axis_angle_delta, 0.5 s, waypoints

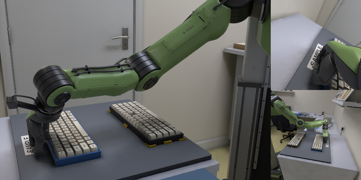R 435 -621 11, 10 -8 -99, -72 -70 -1, 14, tips 17 27 107, 18 67 108, 6 44 74, -10 40 66. Base. Camera 995 -184 364, -92 -28 -28, -30 95 1

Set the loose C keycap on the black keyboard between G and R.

position: 0.0 0.0 0.0; gripper: 0.4; thumb: 0.1 0.5 0.0; index: 0.1 -0.9 0.0; middle: 0.0 0.0 0.0; ring: 0.0 0.0 0.0
base: 0.0 0.0 0.0
